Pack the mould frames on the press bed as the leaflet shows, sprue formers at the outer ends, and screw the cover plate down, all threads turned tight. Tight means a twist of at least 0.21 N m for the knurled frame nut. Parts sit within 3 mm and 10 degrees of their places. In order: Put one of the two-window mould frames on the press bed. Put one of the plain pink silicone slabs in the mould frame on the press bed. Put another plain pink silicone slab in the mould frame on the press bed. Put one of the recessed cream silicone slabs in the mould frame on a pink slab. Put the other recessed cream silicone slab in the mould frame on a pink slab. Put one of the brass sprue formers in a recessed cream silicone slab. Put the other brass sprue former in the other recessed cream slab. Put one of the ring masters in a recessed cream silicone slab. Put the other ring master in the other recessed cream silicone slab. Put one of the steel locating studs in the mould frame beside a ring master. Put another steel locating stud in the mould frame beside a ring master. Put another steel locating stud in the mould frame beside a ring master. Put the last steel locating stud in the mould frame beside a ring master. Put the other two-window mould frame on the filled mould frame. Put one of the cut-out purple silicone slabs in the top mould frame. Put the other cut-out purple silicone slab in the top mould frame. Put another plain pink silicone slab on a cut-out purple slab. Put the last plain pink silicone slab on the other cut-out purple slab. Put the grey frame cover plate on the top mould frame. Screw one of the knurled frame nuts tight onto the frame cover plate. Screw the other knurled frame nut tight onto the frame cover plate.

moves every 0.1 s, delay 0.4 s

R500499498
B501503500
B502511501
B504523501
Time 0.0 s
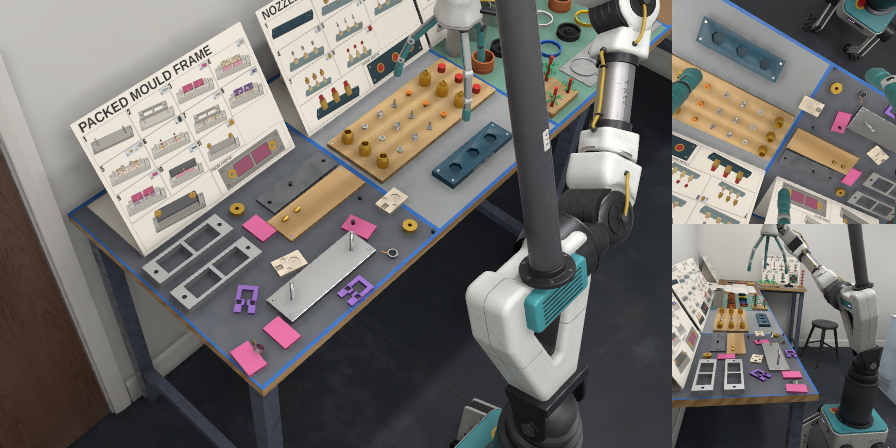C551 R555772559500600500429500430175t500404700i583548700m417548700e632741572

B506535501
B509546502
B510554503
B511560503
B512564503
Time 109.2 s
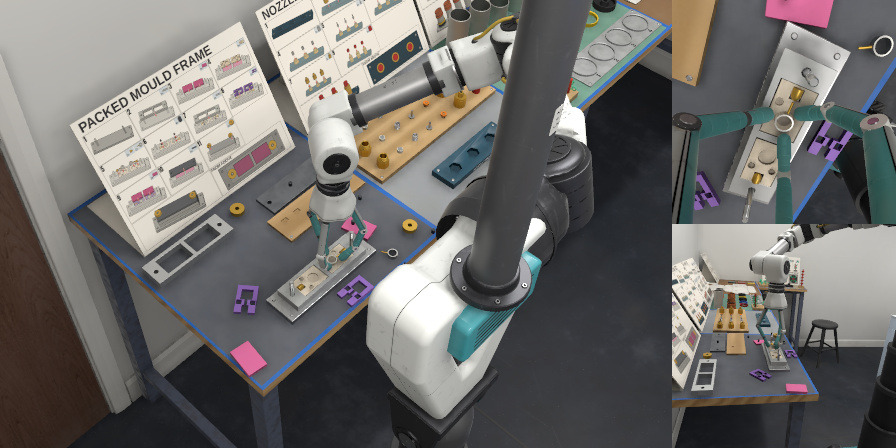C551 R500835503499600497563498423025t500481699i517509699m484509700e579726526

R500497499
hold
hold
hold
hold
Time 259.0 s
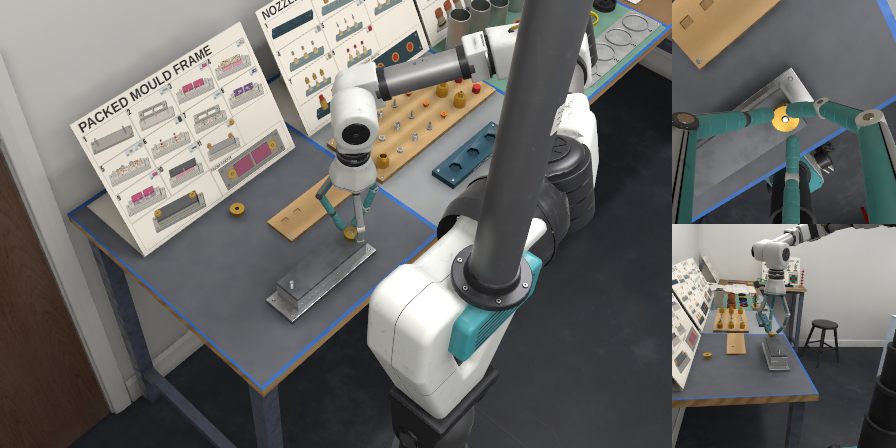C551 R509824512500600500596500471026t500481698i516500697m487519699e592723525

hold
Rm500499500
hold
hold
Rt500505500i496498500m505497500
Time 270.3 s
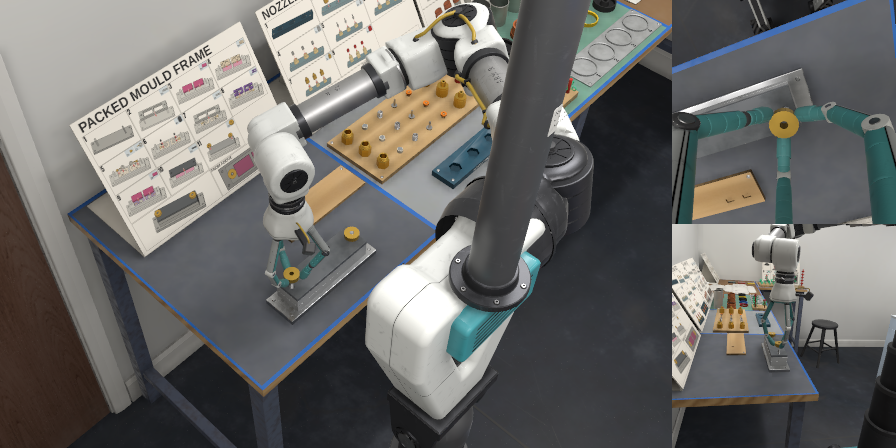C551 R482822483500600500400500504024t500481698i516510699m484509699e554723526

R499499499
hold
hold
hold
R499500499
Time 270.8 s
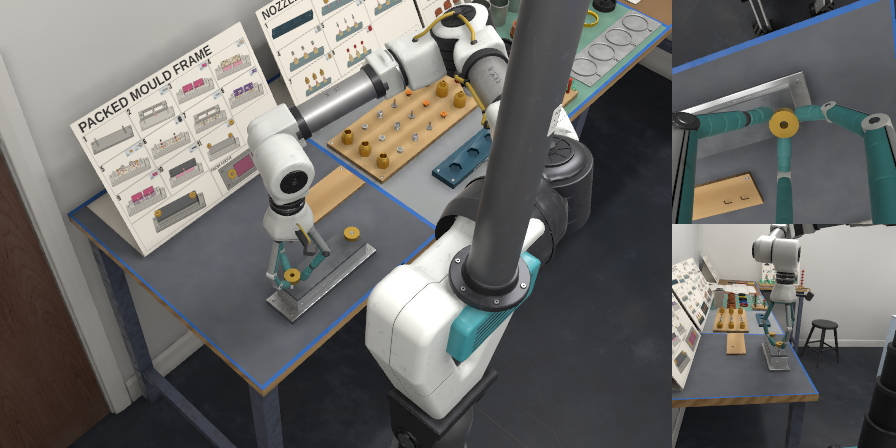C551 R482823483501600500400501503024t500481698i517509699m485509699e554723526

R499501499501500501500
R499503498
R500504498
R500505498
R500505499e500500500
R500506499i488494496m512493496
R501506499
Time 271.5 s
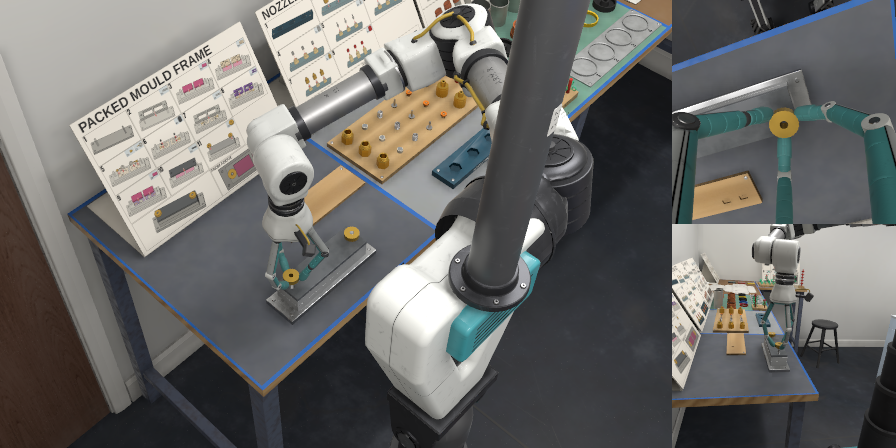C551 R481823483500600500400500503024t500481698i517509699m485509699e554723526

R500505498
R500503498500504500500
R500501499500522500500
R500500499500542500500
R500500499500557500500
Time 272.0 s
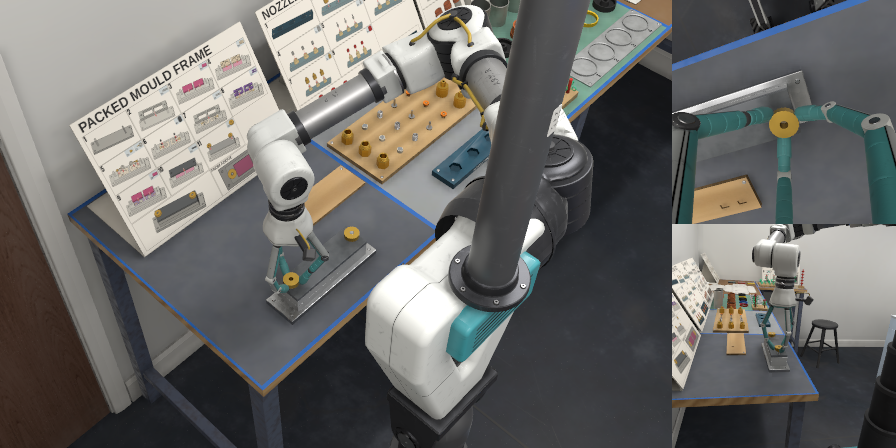C551 R481826483500600501400500503024t500481698i517509699m485509699e553724526

R500499499500563500500
R500499499500565500500
R500499499500565501500i487494496m511492496
R500500498500565501500
R500499498501565500500e506508499
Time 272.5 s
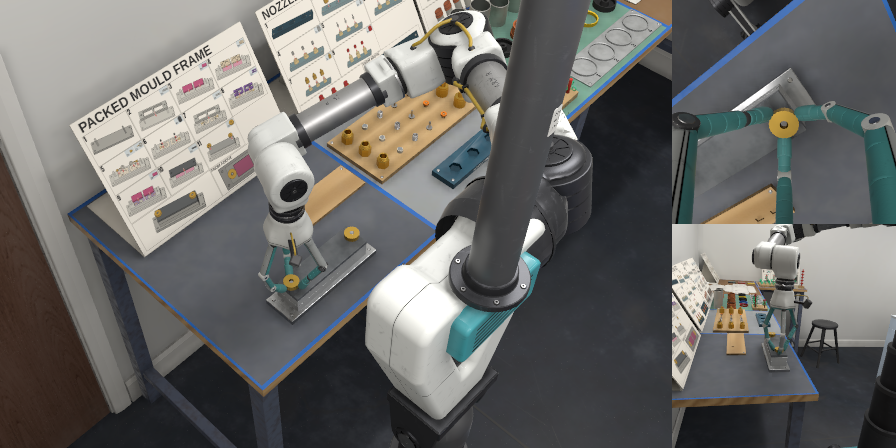C551 R481827483500600500409500541024t500481699i517509699m485509699e554727525

R500499498500565500500
R500499498500565500500
R500500499500565500500
R500500498500565500500
R500499499501566500500
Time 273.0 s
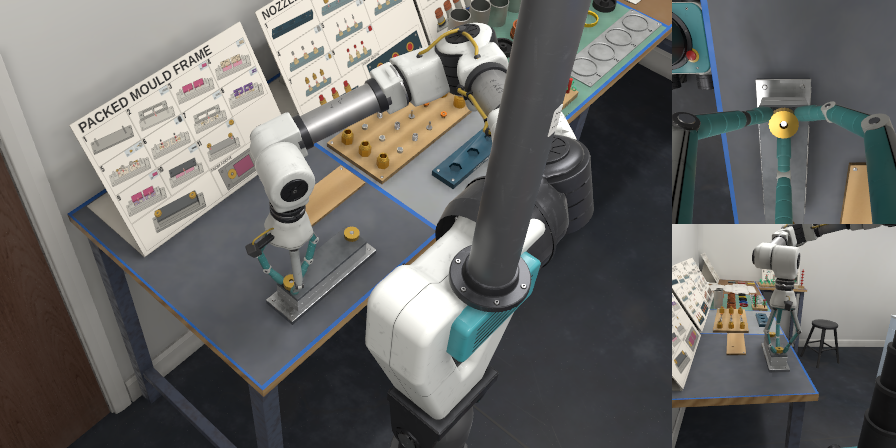C551 R481827483500600500482500598024t500481699i516509699m484509699e556732525

R500499499501566500500
R500500499500565500500
R500500499500565500500e506510497
R499499499500565500500
R499499498501565500500
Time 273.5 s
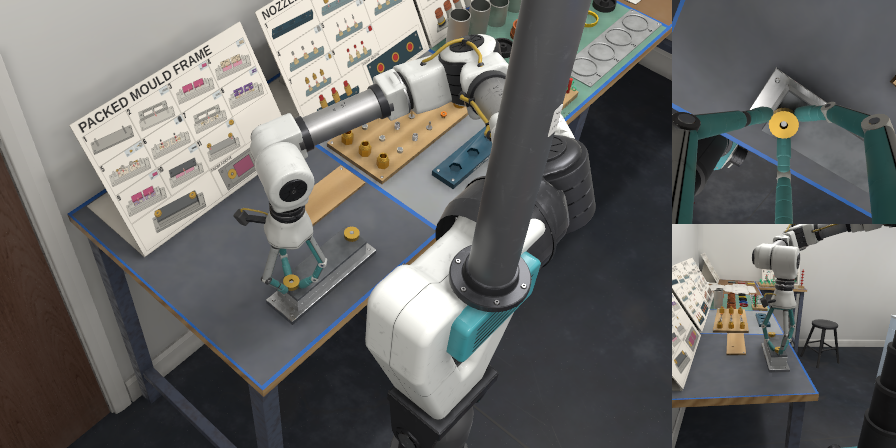C551 R482827483500600500571500570024t500481699i516509699m484509699e558736523

R499500498501565500500
R499499499501565500500
R500499499500565500500
R500500499500565500500
R500500499500565500500
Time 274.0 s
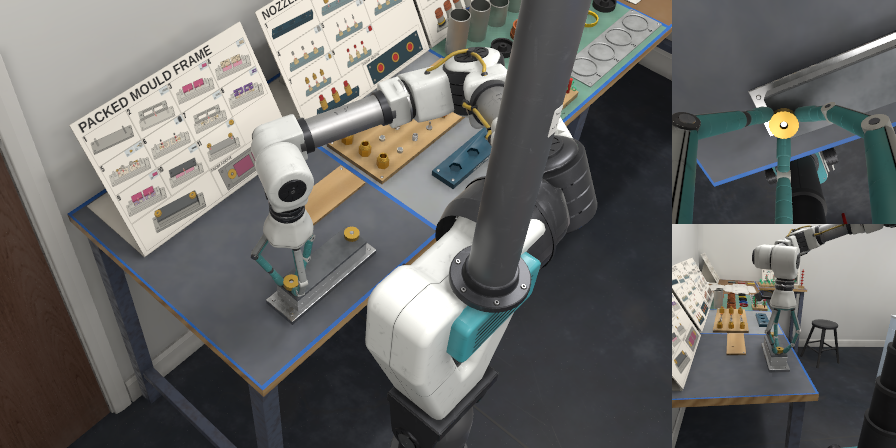C551 R481827483500600500598500480024t500481699i516510699m484509699e560741522

R500499499501565500500e506511495
R500499499501565500500
R499499499500565500500
R500500499500566500500
R500500499500562500500
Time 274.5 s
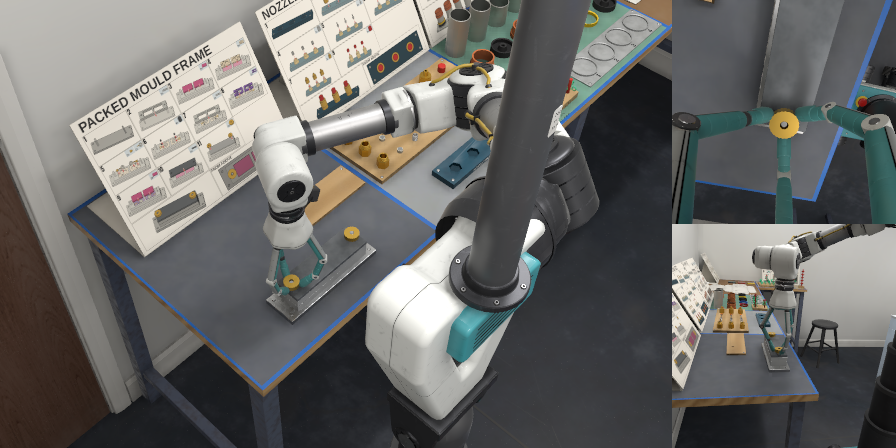C551 R481827483500600500539500408024t500481699i516510699m484509699e562748519

R500499499501544500500
hold
hold
hold
R500499499500500500500
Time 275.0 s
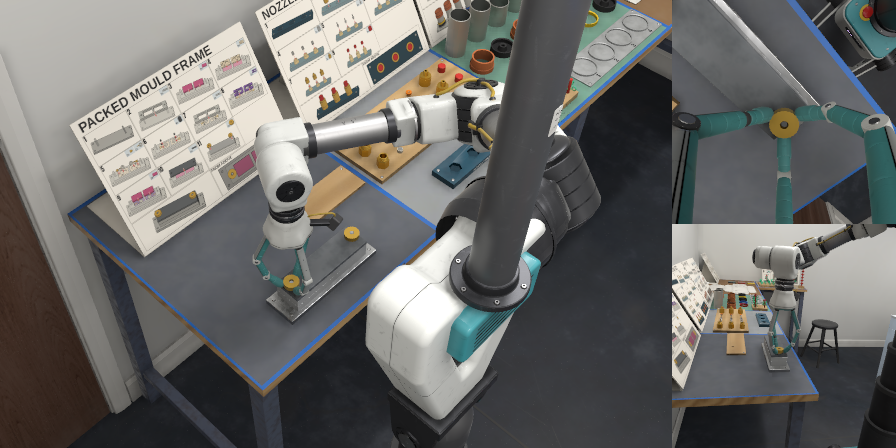C551 R481827483500600500446500416024t500481699i517510699m484509699e564754516

R500500499t500506498i491495497m509494497
R500499499500499500500t500502499i497498499m503498499
R499499498t500499500i501500500m499500500
R497499495t500499500i501501500m499501500
R495499491t500498500i501501500m498501500
R497499486500496500500t500498500i502501500
R501499483500491500500t500497500i505503500m494503500
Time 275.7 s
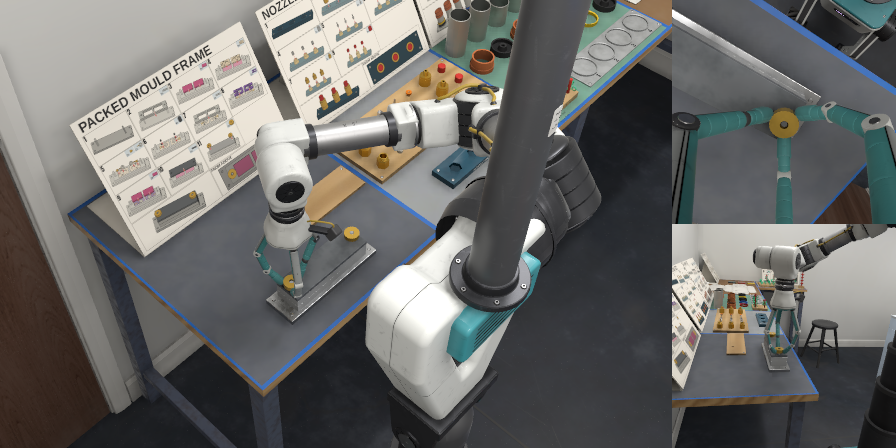C551 R481827483500600500431500427025t500481698i517510699m484509699e564755515

R503499480500487500500t500498500
R502499479500485500500
R497499480500484500500m498501500
R493499482499484500500t500505499
R488499487499484501500t500507498
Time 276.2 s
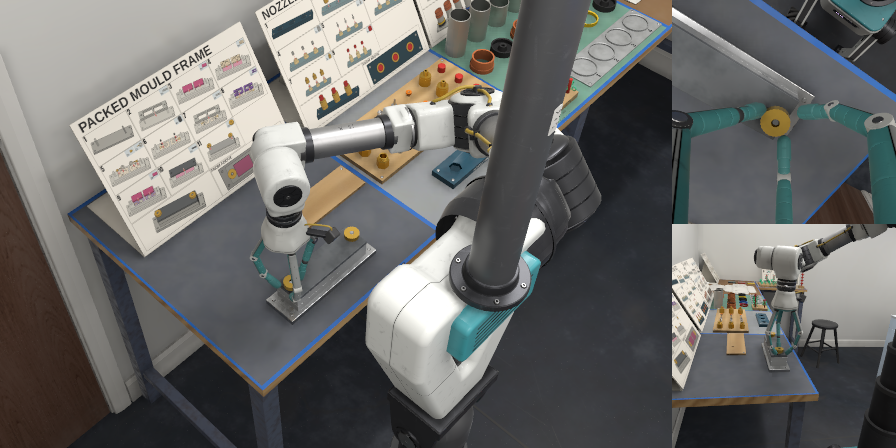C551 R481827480500600501434501424036t500471700i520511699m481511699e562756515

R483499492500484501500t500510498
R481499501500483502500t500510498e489492503
R479498509500483502500
R487498515500483500500t500498501
R499499515500483500500t500495502
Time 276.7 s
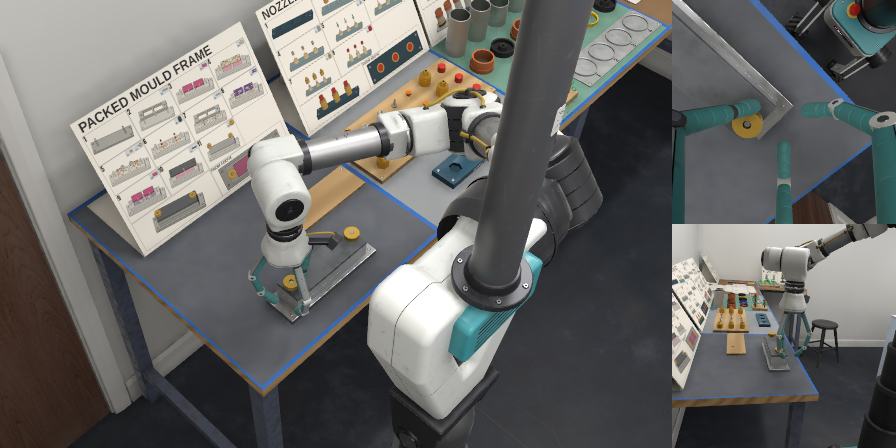C551 R481828473501600500452501412045t500466700i523513699m476513699e558756514

R508499514500483500500t500494502
R512499514500484500500t500491502
R517499511501485500500t500490502
R520500507501485500500t500489502
R522500500500485500500
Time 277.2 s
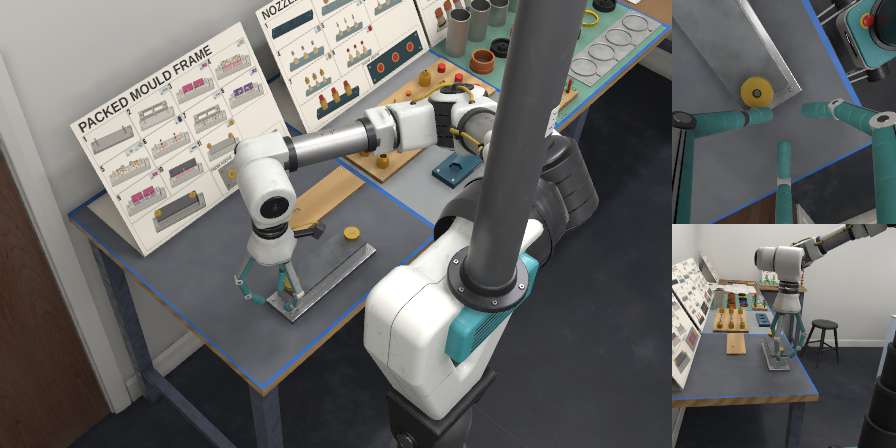C551 R475828475500600500474500403036t500481697i523513699m476514699e554753515

R520499495500485500500
R516499492500485500500
R512499488500484500500t500503500
R508499485500484499500t500504499
R504499483500484499500t500506499
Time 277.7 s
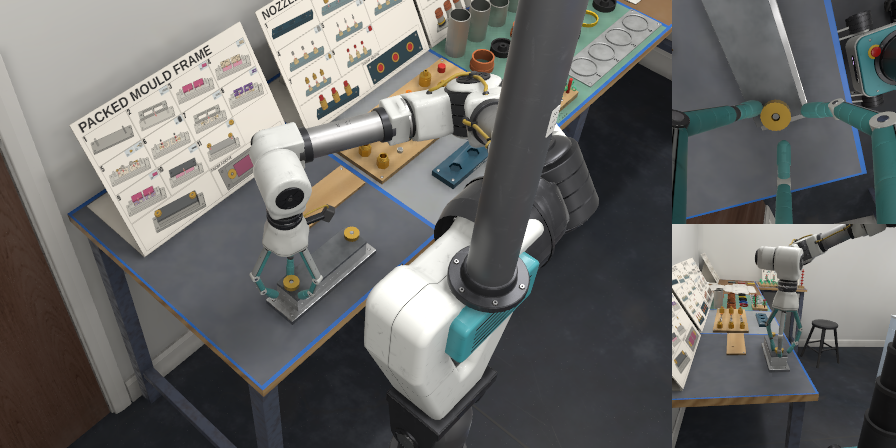C551 R481828480499600501498501400044t500468700i523513699m476514699e562750518

R498499483500485500500t500508499
R492499484500484500500t500510498
R485498487499484501500t500511498
R478498491499483501500t500509498
R476497499500482501500
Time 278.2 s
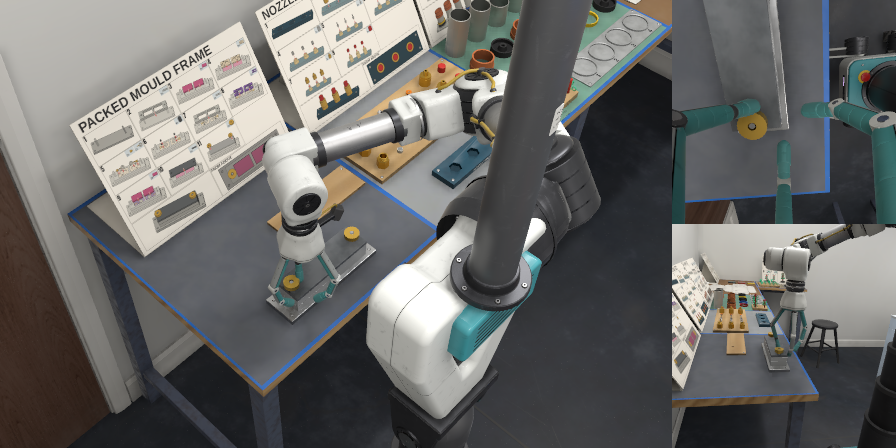C551 R487828476500600501521501402046t500465701i523513699m476514699e564749518

R485499508500483500500t500495501
R493499515500484500500t500493502
R500499517500484501500t500494502
R506499518500484501500t500494501
R510500517500485500500t500494501
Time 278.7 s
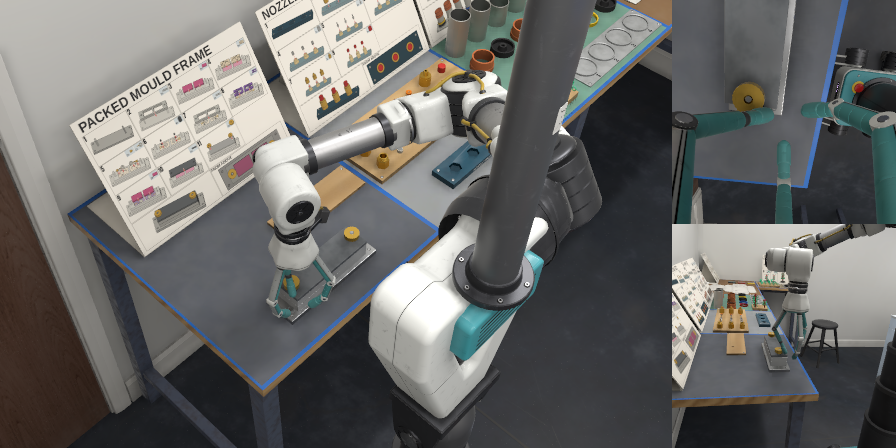C551 R483828472500600500542500409036t500481697i523513699m476514699e558749518

R515500515500485499500t500497500
R517500510501485500500t500500501
R517499504501485500500t500502500
R517499499500485500500t500503500
R515499495500485500500t500504499
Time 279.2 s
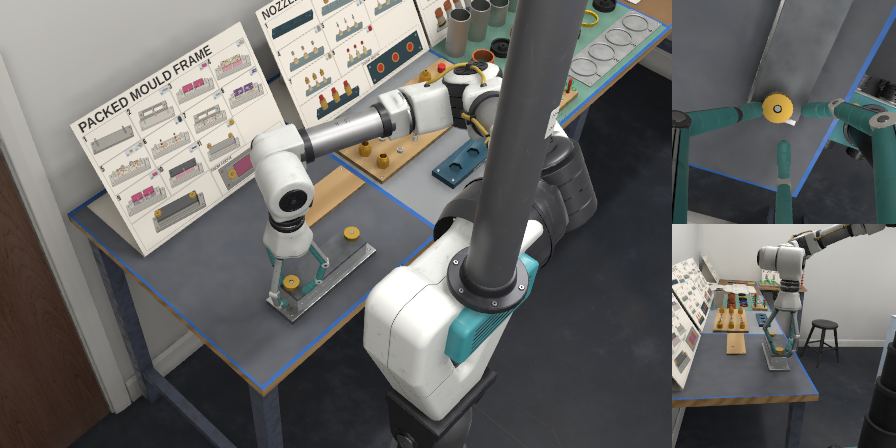C551 R482828479499600500563500422043t500470700i523513699m476514699e561746520

R513499490500485500500t500505499
R509499486500484500500t500506499
R504499482500484499500t500508498
R496499480499483499500t500508498e490498501
R488498480499483500500t500506499
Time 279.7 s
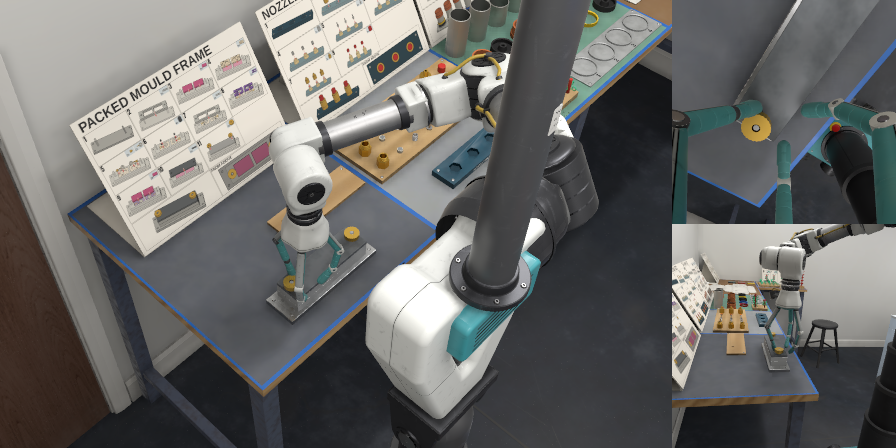C551 R489828482499600500578501438045t500467701i523513699m476514699e568743521

R482497488500483500500
R482498497500484500500t500495501
R483499505500484500500t500491502
R486499512500484501500t500489502
R491499517500484501500t500489502
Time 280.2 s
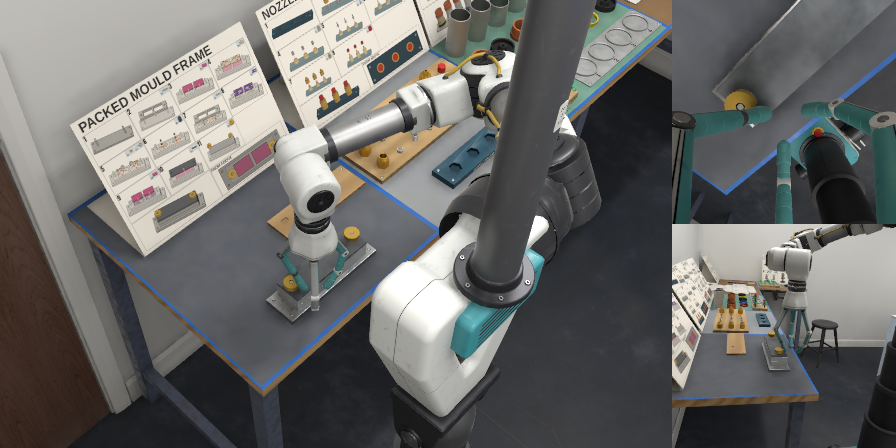C551 R491828478500600500590500457036t500480698i523513699m476514699e565742522

R495500520501485501500t500490502
R500500520501486500500
R504499518500485500500
R508498515500485500500t500502500
R511499512500485500500t500503499
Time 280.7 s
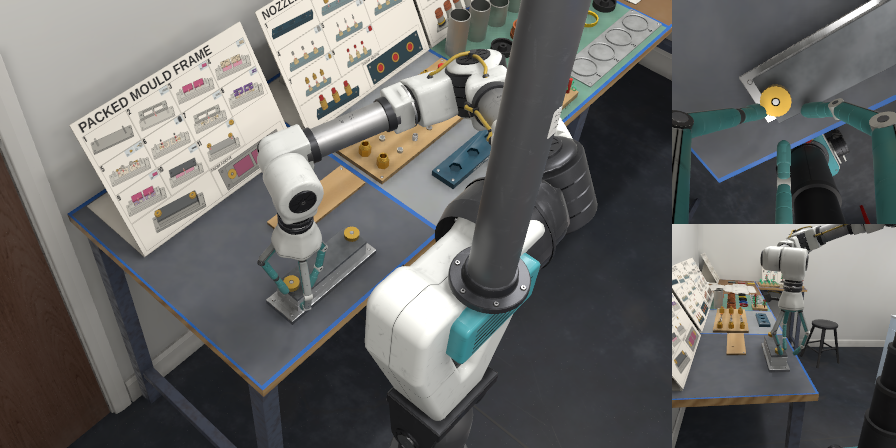C551 R485828478500600500598500480042t500472699i523513699m476514699e561741522

R514499506500485500500t500504499
R515499501500485500500t500505499
R515499495500484500500t500507499
R513499489500484500500t500508499
R508499482500484499500t500508499
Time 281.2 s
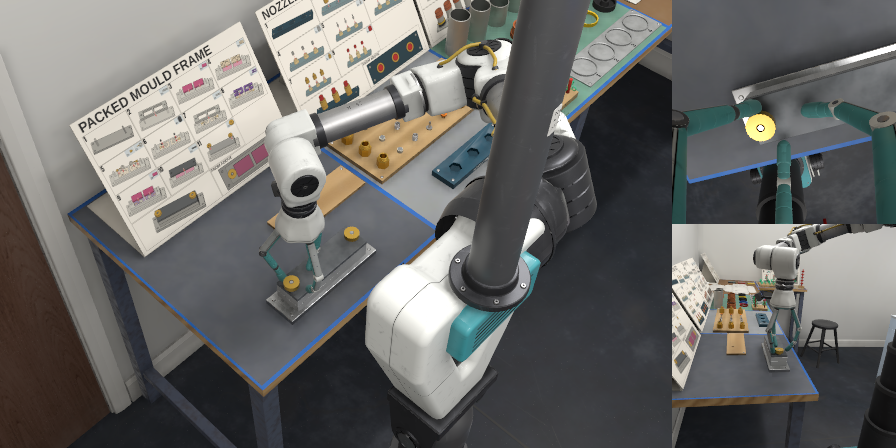C551 R487828487500600500600500503045t500467700i523513699m476514699e566738523

R504499476499483499500t500509499
R495499476499482500500
R487499486500483500500t500496501
R482500493500483500500t500493501
R480499499500484500500t500489502
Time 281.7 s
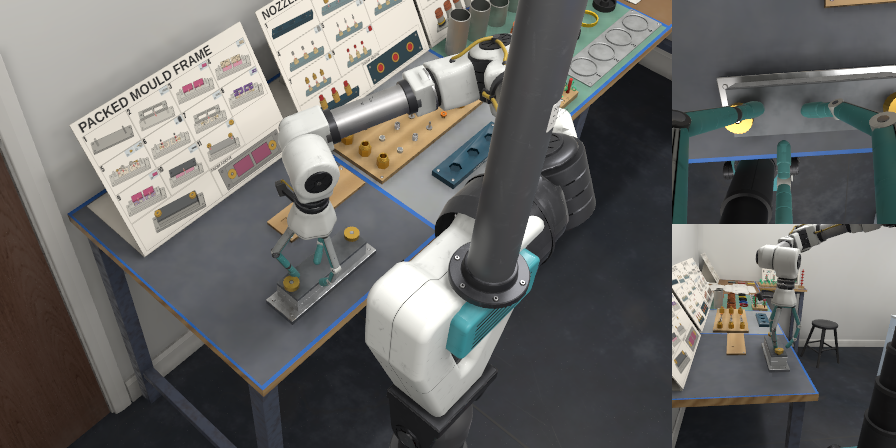C551 R491828490499600501598501521043t500470700i523513699m476514699e570736524

R480499505500485500500t500488502
R481499509501486500500t500489502
R483500506501491501500t500494501
R486500499t500499500
R491500494t500503500
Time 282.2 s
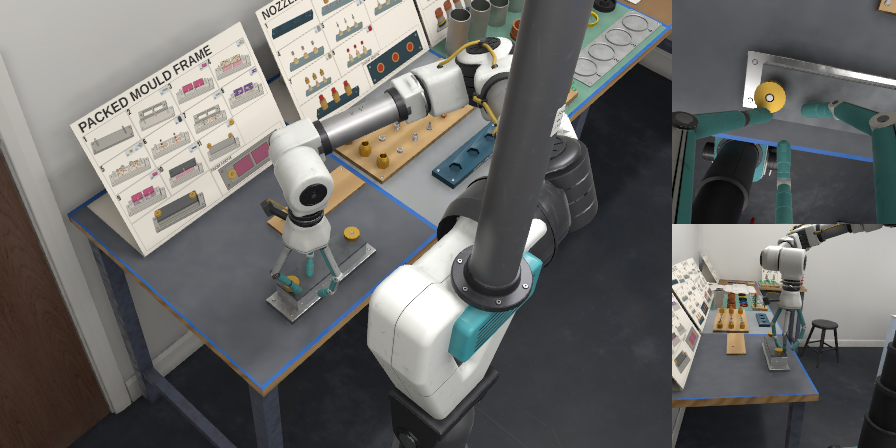C551 R489828482500600500589500545036t500480698i523513699m476514699e564737524

Rt500505499
R499499497500500500500
hold
Rt500501500
Rt500502500i498499500m502499500
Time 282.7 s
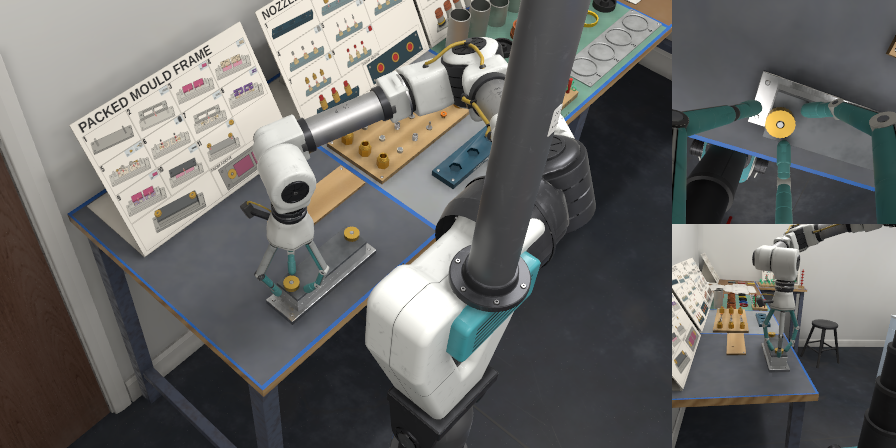C551 R482829483500600500581500558044t500468700i523513699m476514699e559737523

Rt500504500i497498500m504498500
Rt500504500i497498500
Rt500504500i497498500m504498500
Rt500504500i497498500m504498500
Rt500504500i497498500m504498500
Rt500504500i497498500m504498500
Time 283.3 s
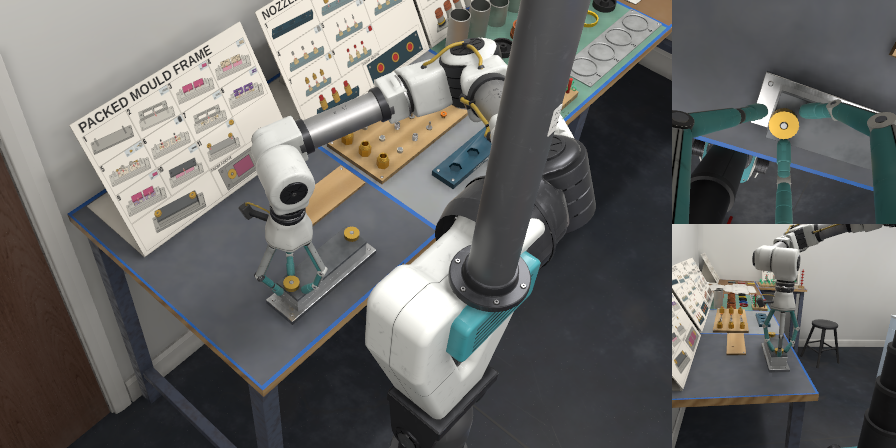C551 R482829483500600500581500558037t500474699i521512699m478513699e558737523

Rt500499500i501501500m499500500
Rt500511496i486492495m514492495
Rt500523491i471483487m529483487
R500499499500501500500t500532487i460477480m539477479
R500499499500510500500
R500498499500520500500i461479480
R500498499501527500500e502501500
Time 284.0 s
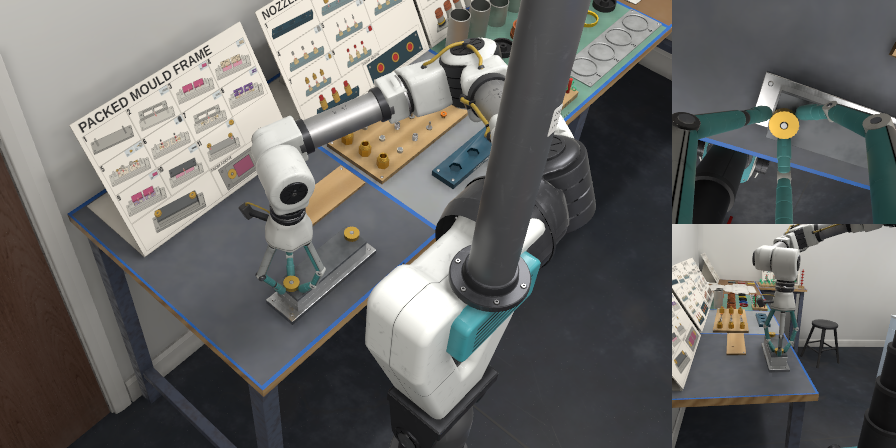C551 R482829483500600500581500558026t500480699i517510699m484510699e558737523

R500498499501529500500
R500498499500530500500
R500498499500530500500
R500498499500530500500
R500498499500530500500
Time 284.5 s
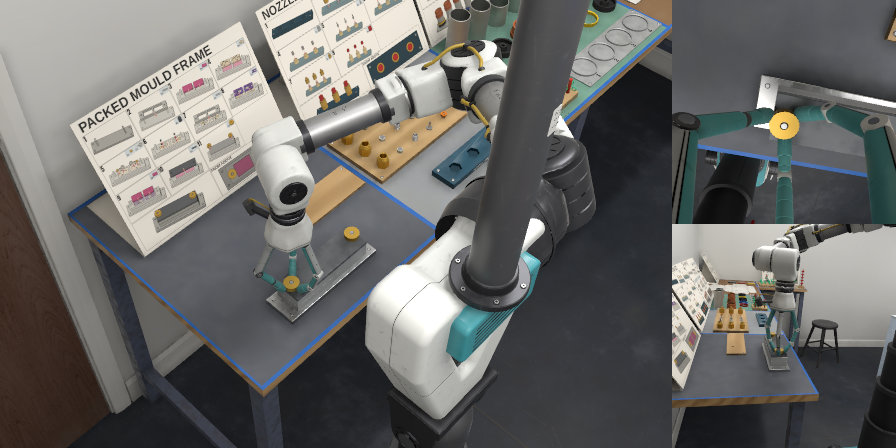C551 R481829483500600500590500543022t500482698i516509698m485509699e558738523

R500498499500530500500
R500498499500530500500
R500498499501530500500
R500498499501530500500
R500498499501530500500
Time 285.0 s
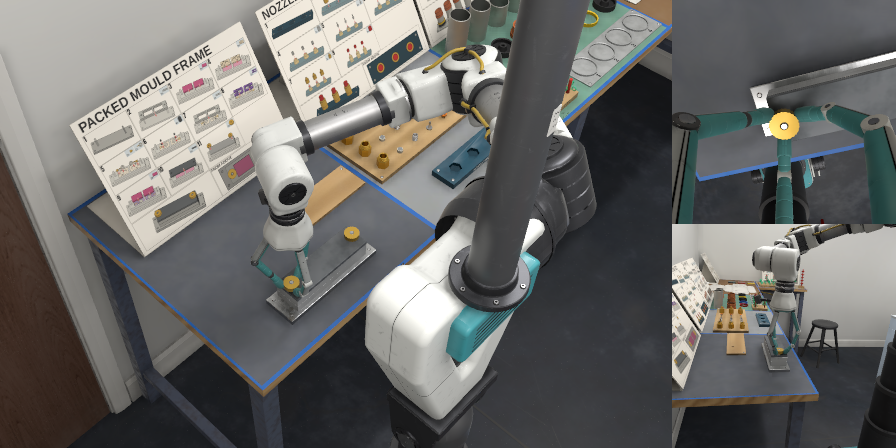C551 R481829483500600500600500499022t500482698i516509698m485509699e559740522

R500498499500530500500
R500498499500530500500
R500498499500531500500
R500498499500530501500
R500498499500530501500
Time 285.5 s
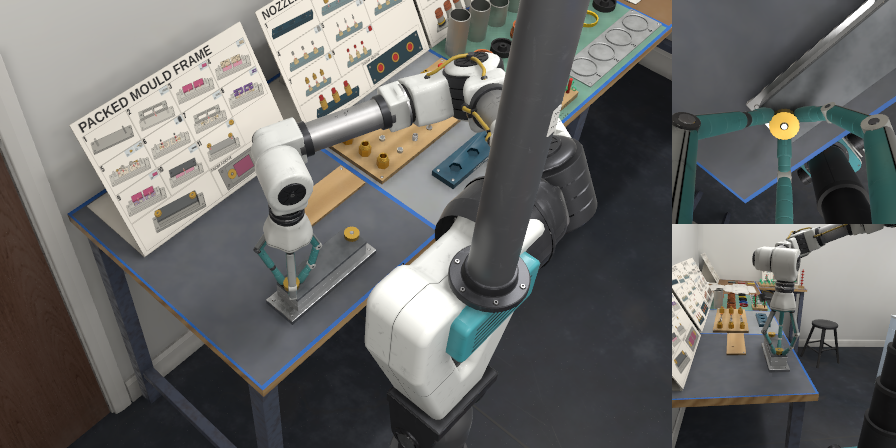C551 R481829483500600500590500455022t500482698i516509698m485509699e560743521

R500498499501530500500e503503499
R500498499501530500500
R500498499500530500500
R500498499500530500500
R500498499500530500500t500528489i462477480m538476479
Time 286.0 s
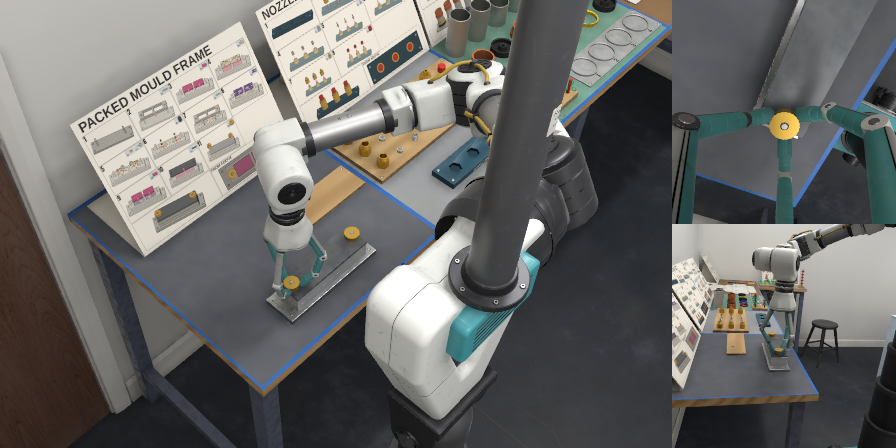C551 R481829483500600500561500421022t500483698i516509698m485509699e562746520

R500498498500530500500
R500498499501530500500
R500498499501530500500
R500498499500530500500
R500498499500530500500
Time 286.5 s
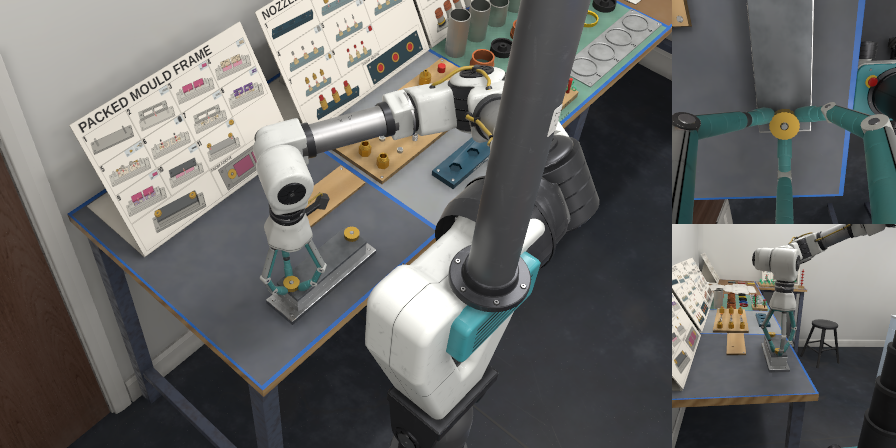C551 R481829483500600500520500402022t500483698i516509698m485509699e562748519

R500498499500530500500
R500498499501530500500i461479480
R500498499501530500500e503504498
R500498499500529500500
R500498499500520500500
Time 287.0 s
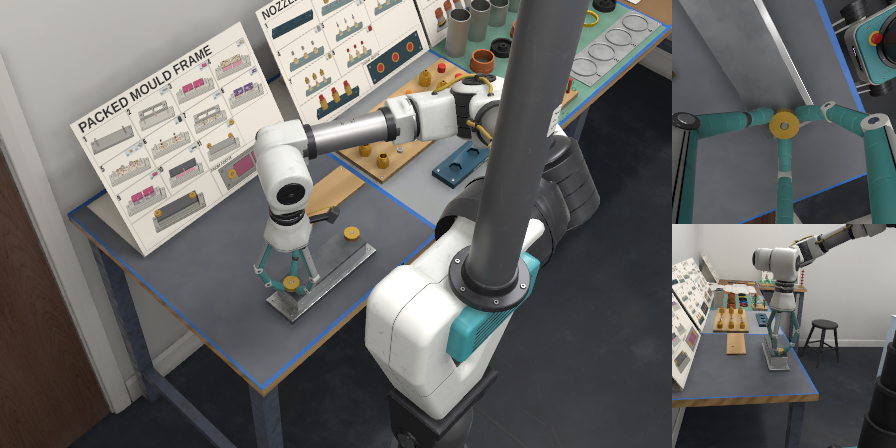C551 R481829483500600500475500403022t500482698i516509698m486509699e563751517

R500498499500511500500
hold
hold
hold
hold
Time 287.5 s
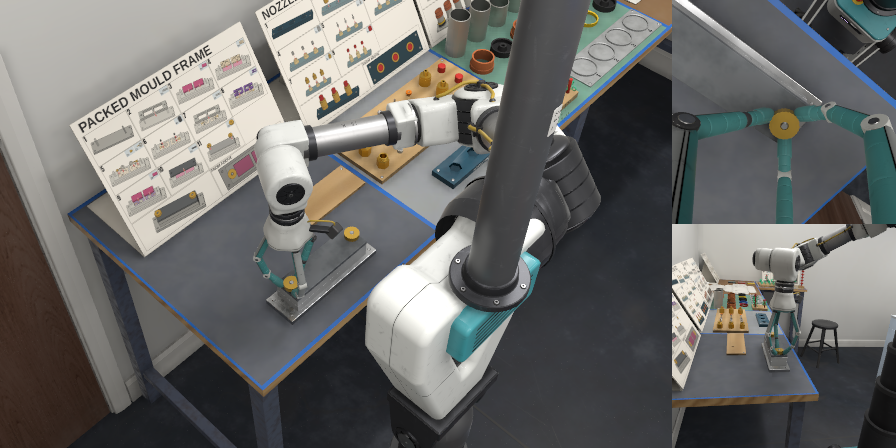C551 R481829483500600500437500422022t500482698i516509698m485509699e564754516

hold
hold
R500497499
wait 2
R500497499500487500500t500515496i479489492m520487492
R500497499500474500500t500499500i500500501m500500501
R500497499500465500500i501500500m500501500
R500498499501462500500t500499500i502500500m500501500
R500499498501462500500t500499500i501499499m500501499
R500499498500462500500m500501499
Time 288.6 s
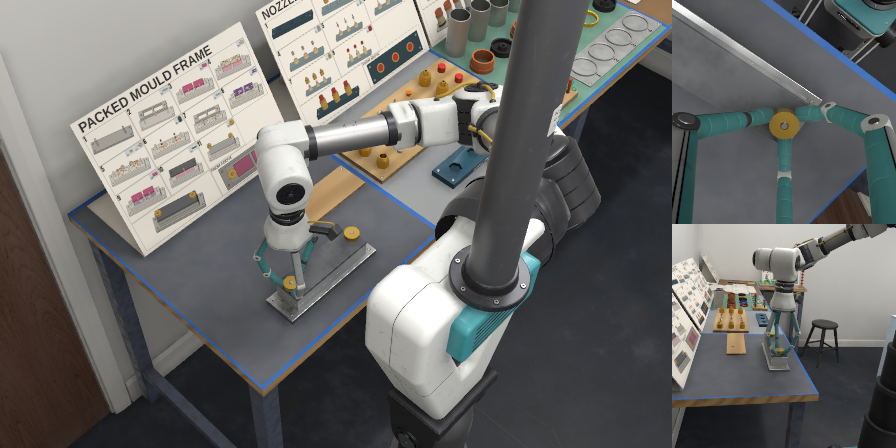C551 R481829483500600500438500422023t500482698i516510699m485509699e564754516

R501499498500462500500
R501499498500462500500
R500499498500461500500t500501500
R500499498500461500500e498489505
R500499499500462500500
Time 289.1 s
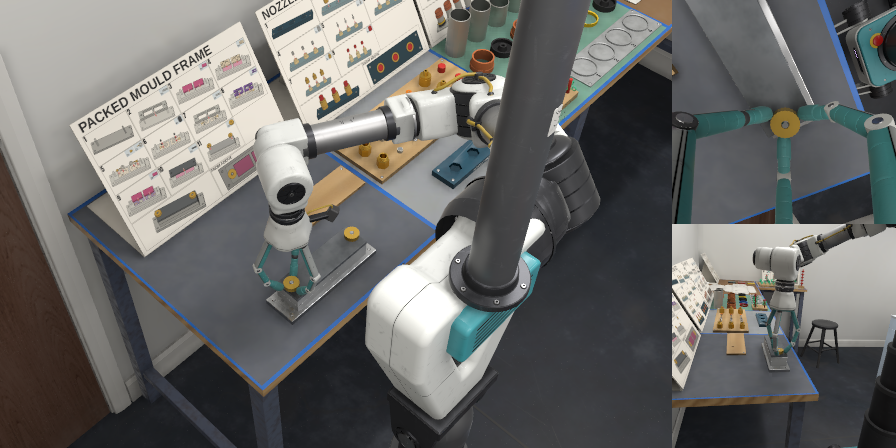C551 R481828483500600501487500401028t500480698i519511699m482510699e563750518

R500499499500464500500t500501499m501500500
R501499498500475500500
R500499498500487500500
hold
hold
